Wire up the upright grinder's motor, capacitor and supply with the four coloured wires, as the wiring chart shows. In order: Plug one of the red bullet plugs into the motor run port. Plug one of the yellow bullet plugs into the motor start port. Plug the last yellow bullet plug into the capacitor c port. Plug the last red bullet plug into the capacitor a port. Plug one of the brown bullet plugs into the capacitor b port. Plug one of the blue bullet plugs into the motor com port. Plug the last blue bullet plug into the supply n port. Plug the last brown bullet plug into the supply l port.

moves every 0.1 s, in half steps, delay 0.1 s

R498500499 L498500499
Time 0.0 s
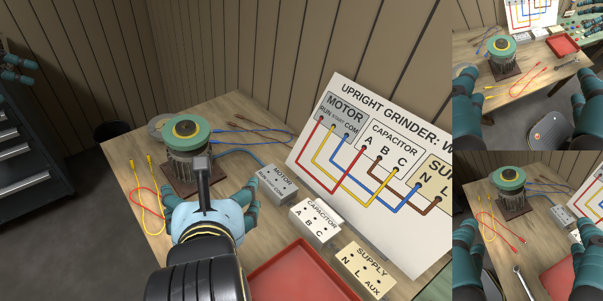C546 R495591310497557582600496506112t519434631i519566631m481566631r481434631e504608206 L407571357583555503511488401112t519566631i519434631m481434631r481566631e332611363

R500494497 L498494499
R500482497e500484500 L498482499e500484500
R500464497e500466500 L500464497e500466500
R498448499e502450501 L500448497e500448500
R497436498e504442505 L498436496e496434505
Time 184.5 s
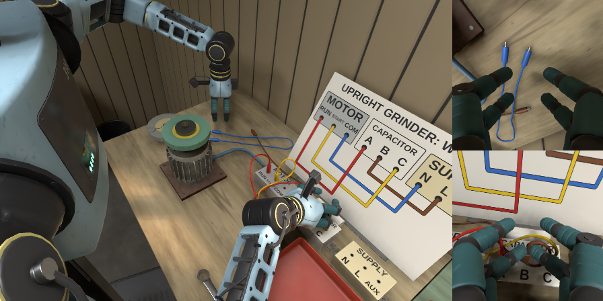C546 R556644342568555548563490423029t519478631i519522631m481509628r481491627e488613245 L496645431497600500500500600035t519526631i519475631m481475632r481526631e428563443

R497490490513500512500
R497486493
R495484496505500504500e509494491
R491486496
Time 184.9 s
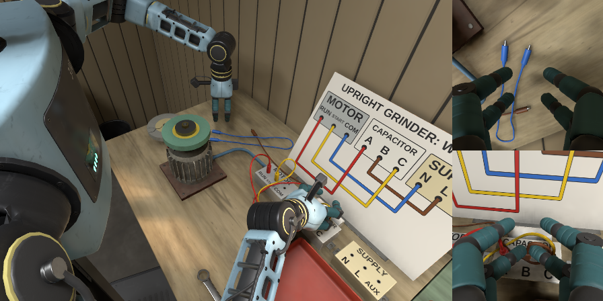C546 R556643341564556552563499423029t519478631i519522631m481509628r481491628e488613243 L496645431497600500500500600035t519526631i519475631m481475631r481526631e427563443

R484490496
R480496493
R476500492
R476500492
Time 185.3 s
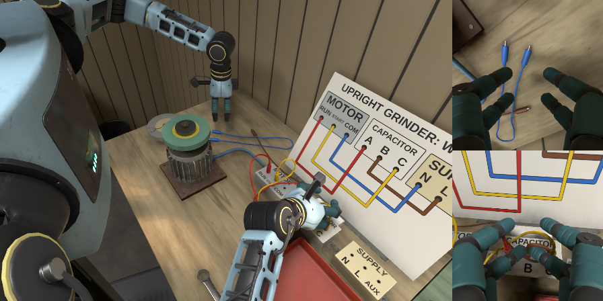C546 R553641341564556552563499423029t519478631i519522631m481509628r481491628e487612241 L496645431497600500500500600035t519526631i519475631m481475632r481526631e427563443

R476500492
hold
R492500497
R508498499
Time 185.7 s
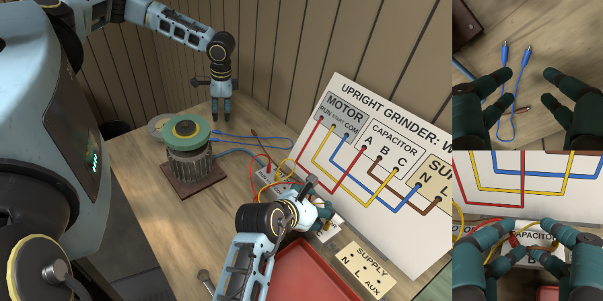C546 R550641340564556552563499423029t519478631i519522631m481509628r481491628e486613240 L496645431497600500500500600035t519526631i519475631m481475631r481526631e427563443

R520496502
R528492505
R528490505
R519490504
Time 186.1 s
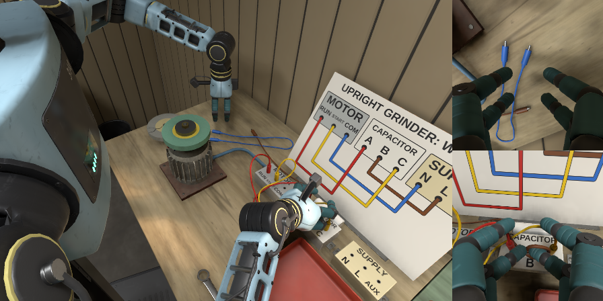C546 R554641341564556552563499423029t519478631i519522631m481509628r481491628e488612242 L496645431497600500500500600035t519526631i519475631m481475632r481526631e427563443

hold
hold
hold
R500500497
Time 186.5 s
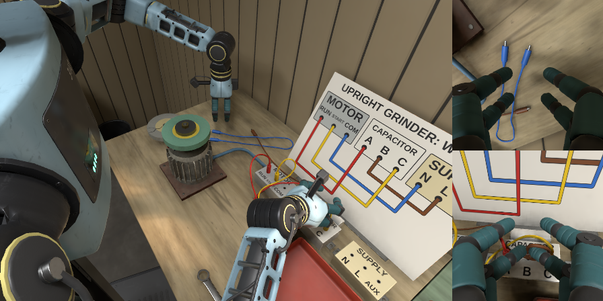C546 R556640341564556552563499423029t519478631i519522631m481509628r481491628e489612242 L496645431497600500500500600035t519526631i519475631m481475632r481526631e427563443

hold
R500494500
R498484503
R499468509e515494506
R498450513e522492511
R496436512e523490512
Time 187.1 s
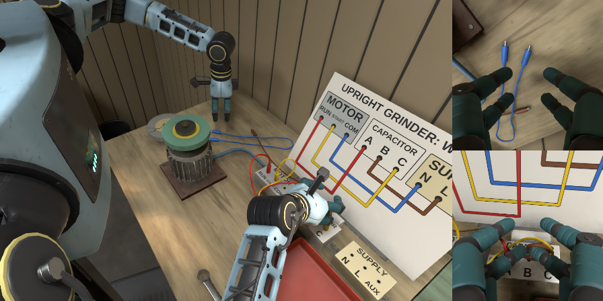C546 R556637342564556552563499423029t519478631i519522631m481509628r481491628e491612243 L496645431497600500500500600035t519526631i519475631m481475632r481526631e427563443

R491426506e521490508
R480430490e512490494
R465442470e498490472
R454464455e484490454
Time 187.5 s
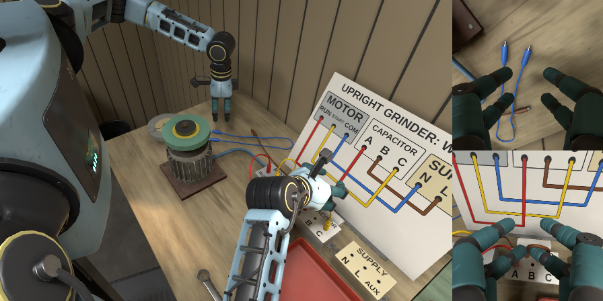C546 R554625343564556552563499423029t519478631i519522631m481509628r481491628e493610243 L496645431497600500500500600035t519526631i519475631m481475632r481526631e427563443

R450486447e474490444
R455504450e471490445
R463516459
R475518472
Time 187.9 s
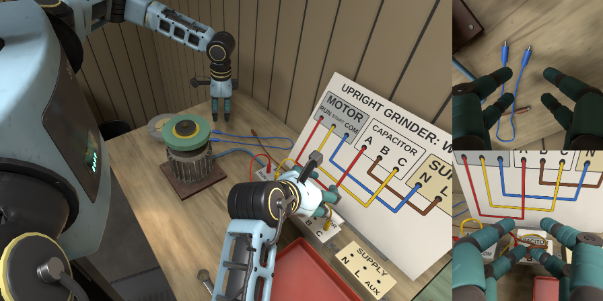C546 R546623335564556552563499423029t519478631i519522631m481509628r481491628e488608233 L496645431497600500500500600035t519526631i519475631m481475632r481526631e427563443

R486512485
hold
hold
hold
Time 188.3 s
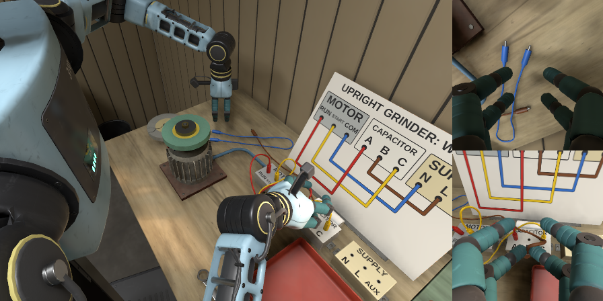C546 R544625332564556552563499423029t519478631i519522631m481509628r481491628e487608231 L496645431497600500500500600035t519526631i519475631m481475632r481526631e427563443

hold
hold
hold
R497500498
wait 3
R495510494500504500500
R491522491498508499500
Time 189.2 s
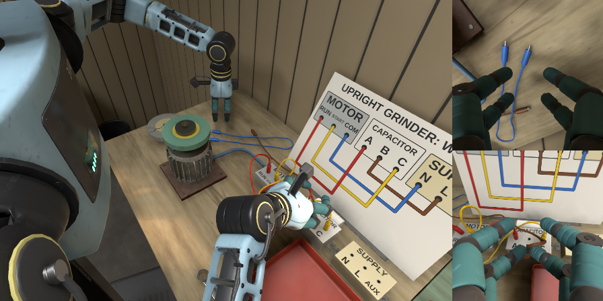C546 R543625332564556552563499423029t519478631i519522631m481509628r481491628e486608231 L496645431497600500500500600035t519526631i519475631m481475632r481526631e427563443

R489538492496512499500
R491550496494514498500
R498556503494516498500
R506556509494514498500e486524537
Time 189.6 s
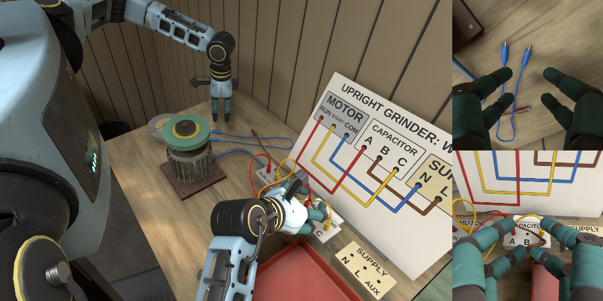C546 R542632331568557546558497418029t519478631i519522631m481509628r481491628e482612234 L496645431497600500500500600035t519526631i519475631m481475631r481526631e427563443

R519548518494512498500e500520542
R531538525e513514544
R541526529e520510544
R545514530500502500500e524506542
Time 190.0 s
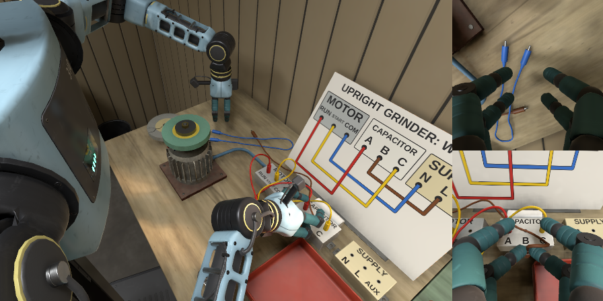C546 R546640335571558540552494415029t519478631i519522631m481509628r481491628e482615241 L496645431497600500500500600035t519526631i519475631m481475632r481526631e427563443

R542506528e525502538
R537500524
R527498517
R519498511
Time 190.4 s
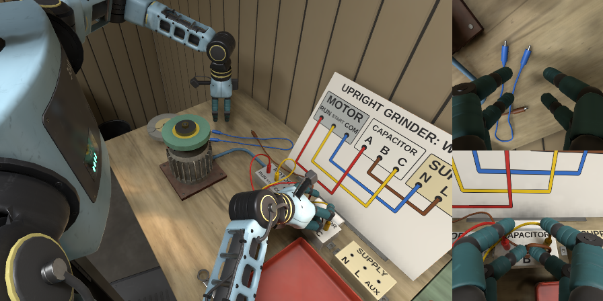C546 R553641340571558539552494415029t519478631i519522631m481509628r481491628e486615247 L496645431497600500500500600035t519526631i519475631m481475632r481526631e427563443

R511498505
hold
hold
hold
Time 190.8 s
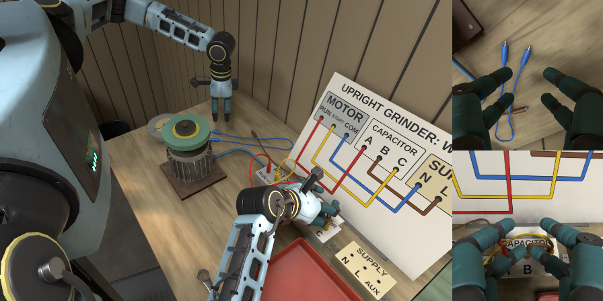C546 R555641341571558540552494415029t519478631i519522631m481509628r481491628e487615249 L496645431497600500500500600035t519526631i519475631m481475632r481526631e427563443

hold
hold
R500498497
R501500496
R502504497
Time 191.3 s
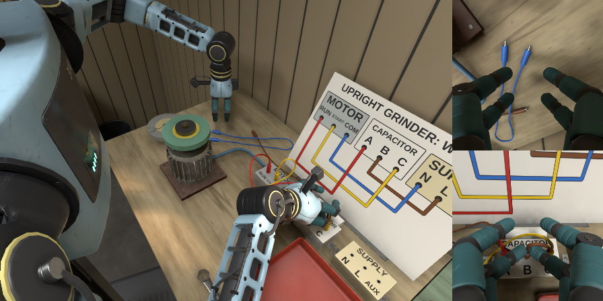C546 R555641341571558540552494415029t519478631i519522631m481509628r481491628e487615248 L496645431497600500500500600035t519526631i519475631m481475632r481526631e427563443

R501508496
R500508497
hold
hold
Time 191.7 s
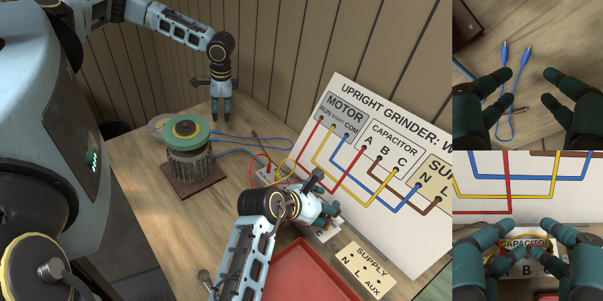C546 R556642341571558540552494415029t519478631i519522631m481509628r481491628e487615248 L496645431497600500500500600035t519526631i519475631m481475632r481526631e427563443

hold
R501506498
R501512498
R500516497
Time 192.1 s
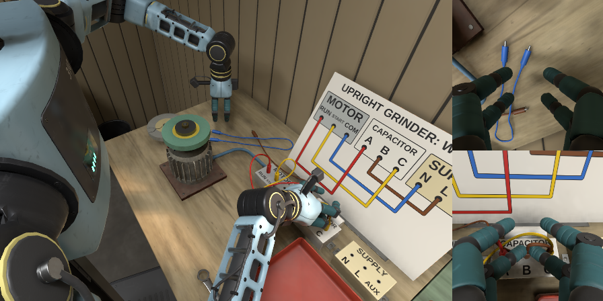C546 R556642341571558540552494415029t519478631i519522631m481509628r481491628e487615249 L496645431497600500500500600035t519526631i519475631m481475632r481526631e427563443

R500518497
R500520497
R501522498
hold
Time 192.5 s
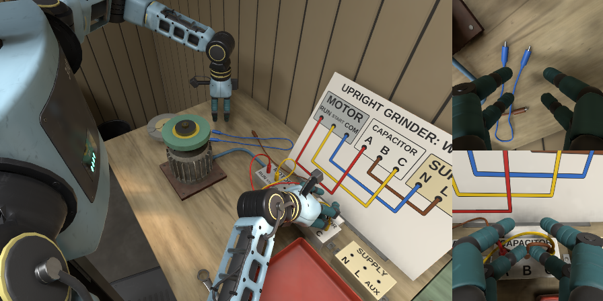C546 R556643341572557540552494415029t519478631i519522631m481509628r481492627e486615249 L496645431497600500500500600035t519526631i519475631m481475632r481526631e428563443

hold
hold
R502520497
R501524496
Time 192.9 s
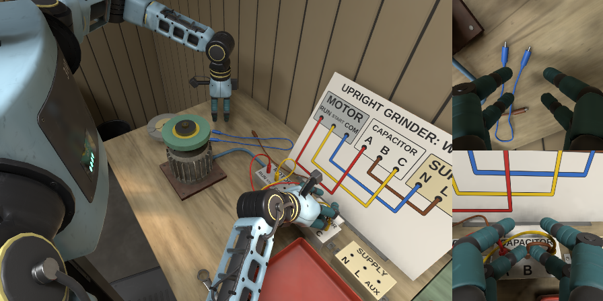C546 R556644341572557540552494415029t519478631i519522631m481509628r481492627e486615249 L496645431497600500500500600035t519526631i519475631m481475632r481526631e428563443

hold
hold
hold
hold
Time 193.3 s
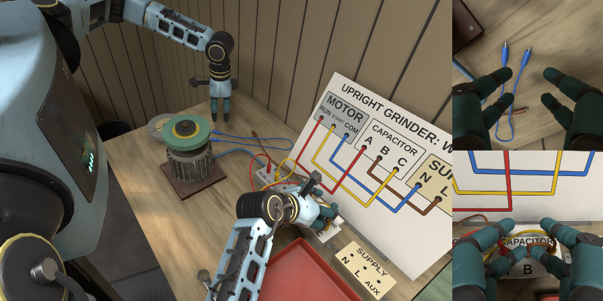C546 R555644341572557540552494415029t519478631i519522631m481509628r481492627e486615249 L496645431497600500500500600035t519526631i519475631m481475632r481526631e428563443

R504516498 L518500498502514501500t500495500i500505500m500506500r500495500
R502510497 L537502497505530504500
R504502498 L560508496507554507500t500495500i500505500m500506500r500495500
R502494497 L572514495507572510500t500495500i500505500m500506500r500495500
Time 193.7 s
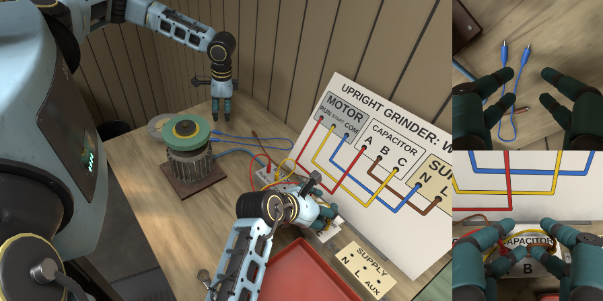C546 R555644341571558540552494415029t519478631i519522631m481509628r481492627e486615249 L499645431496600501510499599027t519522631i519478631m481479632r481522631e433564442

R502490497 L578522494508586513500t500495500i500505500m500506500r500495500
R501488496e508496496 L578528494507592515500t500495500i500505500m500506500r500495500
L572538493507584515500t500495500i500505500m500506500r500495500
L566544493506572512500t500495500i500505500m500506500r500495500
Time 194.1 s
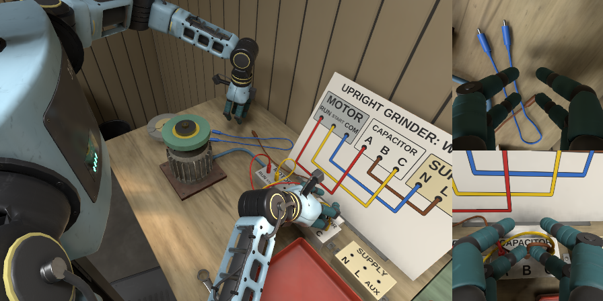C546 R556643341571558539552494415029t519478631i519522631m481509628r481492627e487615248 L512650430490599508556499583016t519516631i519484631m481486632r481516631e449568437

L551548495504546508500t500495500i500505500m500506500r500495500
L534548497t500495500i500505500m500506500r500495500
L517540497t500495500i500505500m500506500r500495500
L506528499t500495500i500505500r500495500
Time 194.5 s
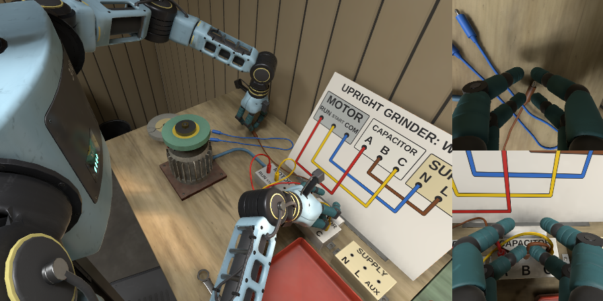C546 R556643341571558540552494415029t519478631i519522631m481509628r481492627e487615248 L521658430487598512575502566004t519509631i519489631m481493632r481511631e458572430

L498514503t500495500i500505500r500495500
L493506513t500497499i500504499m500506498r500495498e500496500
L488502523t500494497i500510495m500512494r500489495
L484502536t500497498i500505497m500508496r500495497
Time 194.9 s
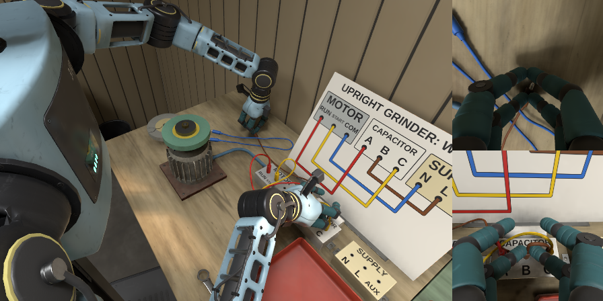C546 R556643341571558540552494415029t519478631i519522631m481509628r481492627e487615248 L521660431488598513575501566000t519506631i519493631m481494632r481508631e458572430

R497496500 L481502543i500504498m500507497
L479502546
L479500546r500494498
L480500542t500498499m500505497r500495498
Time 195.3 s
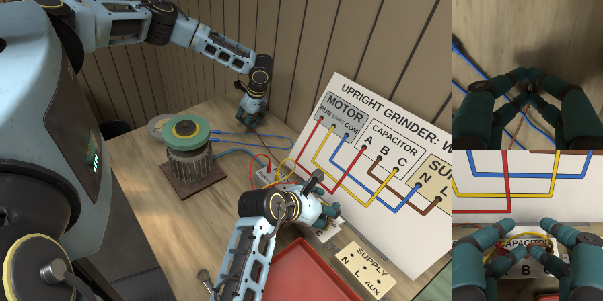C546 R556643341571558540552494415029t519478631i519522631m481509628r481492627e487615248 L518660438488599513575501566000t519506631i519493631m481495631r481508631e455572432

L484500533
L488500523
L493498513m500505498
hold
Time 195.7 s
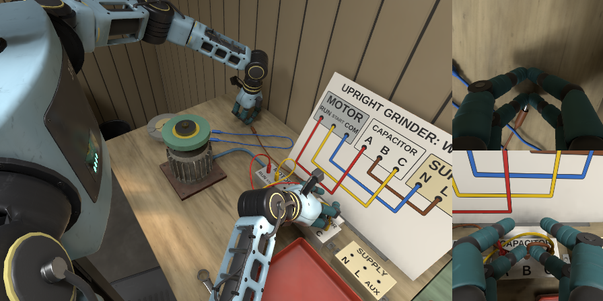C546 R556643341571558540552494415029t519478631i519522631m481509628r481492627e487615248 L516661444488598513575501566000t519506631i519493631m481495631r481508631e454572433

hold
hold
hold
Lr500496498
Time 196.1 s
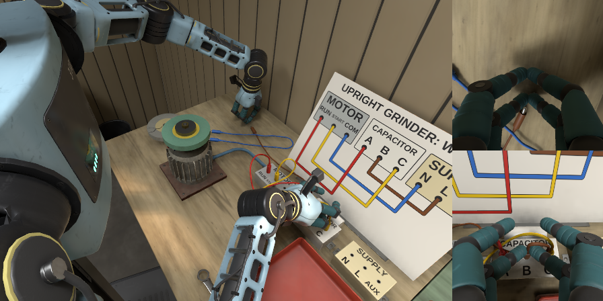C546 R556642341571558540552494415029t519478631i519522631m481509628r481492627e487615248 L516661444488598513575501566000t519506631i519493631m481495631r481508631e454572433

Lt500499499i500502498m500503498r500497498
Lt500505500i500497500m500496500r500503500
Lt500511500i500491500m500489500r500509500
Lt500511500i500489500m500487500r500510500
Li500492500
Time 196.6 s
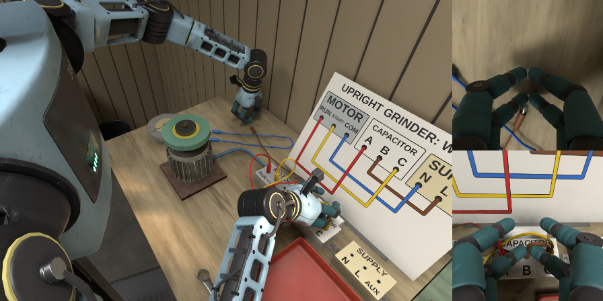C546 R556643341571558540552494415029t519478631i519522631m481509628r481492627e487615248 L516661444488598513575501566009t519513631i519488631m481489631r481513631e454572433

Lr500504500
Lm500498500
hold
L500496493500506500500m500501500
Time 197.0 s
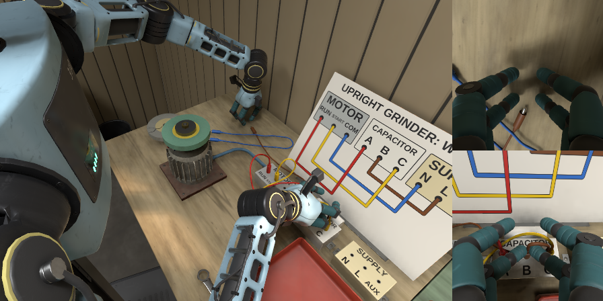C546 R556643341571558540552494415029t519478631i519522631m481509628r481492627e487615248 L516661444488598513575501566020t519518631i519482631m481482631r481518631e454572433

L506492485500514500500
L513492472500524500500
L521492461501536498500
L522498456501538498500
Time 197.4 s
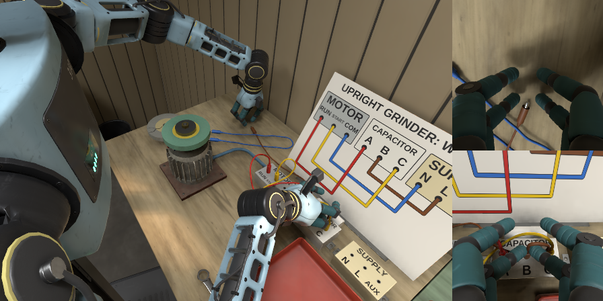C546 R556643341571558540552494415029t519478631i519522631m481509628r481492627e487615248 L518660441490598514582501557020t519518631i519482631m481483631r481518631e455572433

L519506460500530500500
L514512471500518500500
L508516481
L504512491
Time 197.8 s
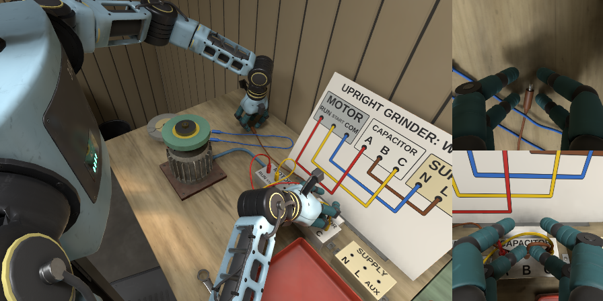C546 R556643341571558540552494415029t519478631i519522631m481509628r481492627e487615248 L521661435492598516590500544020t519518631i519482631m481483631r481518631e457573431

hold
hold
hold
Lr500489498
Lm500512498
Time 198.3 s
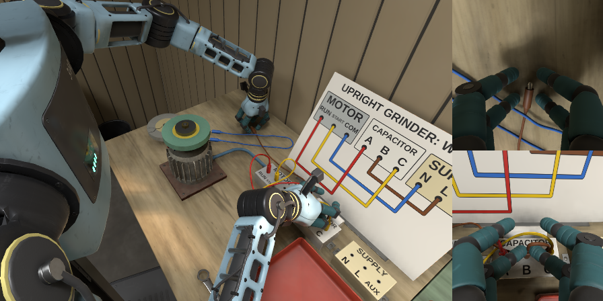C546 R556643341571558540552494415029t519478631i519522631m481509628r481492627e487615248 L521662435492598516590500544020t519518631i519482631m481483631r481518631e457573430

Lr500489498
Lr500490498
Lr500489497
L498502499r500488496
